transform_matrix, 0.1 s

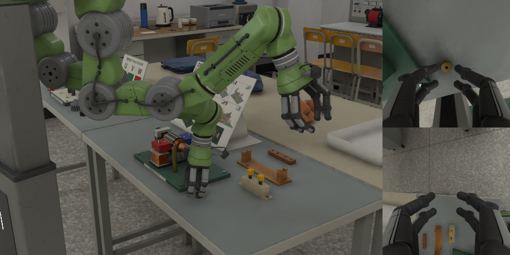R 374 -614 1121, 25 -35 -90, -94 15 -32, 41, tips 19 -29 147, 18 29 147, -18 29 147, -18 -29 147. L 320 -250 828, -13 9 -99, -58 -81 0, 30, tips 18 23 147, 18 -23 147, -18 -24 147, -18 24 146. Base. Camera -551 -1173 1488, 64 69 -34, 72 -69 -2
right matrix: -0.245 -0.936 0.253 0.374 -0.924 0.147 -0.353 -0.614 0.294 -0.320 -0.901 1.121; gripper: 0.041; thumb: 0.019 -0.029 0.147; index: 0.018 0.029 0.147; middle: -0.018 0.029 0.147; ring: -0.018 -0.029 0.147
left matrix: 0.802 -0.583 -0.129 0.320 -0.576 -0.813 0.092 -0.250 -0.159 0.001 -0.987 0.828; gripper: 0.030; thumb: 0.018 0.023 0.147; index: 0.018 -0.023 0.147; middle: -0.018 -0.024 0.147; ring: -0.018 0.024 0.146
base: 0.000 0.000 0.000

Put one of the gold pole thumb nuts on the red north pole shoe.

right matrix: -0.245 -0.936 0.253 0.374 -0.924 0.147 -0.354 -0.614 0.294 -0.320 -0.901 1.121; gripper: 0.042; thumb: 0.019 -0.028 0.147
left matrix: 0.803 -0.583 -0.127 0.319 -0.576 -0.813 0.090 -0.249 -0.156 0.001 -0.988 0.819; gripper: 0.010; thumb: 0.018 0.014 0.147; index: 0.018 -0.014 0.147; middle: -0.018 -0.012 0.147; ring: -0.018 0.012 0.146
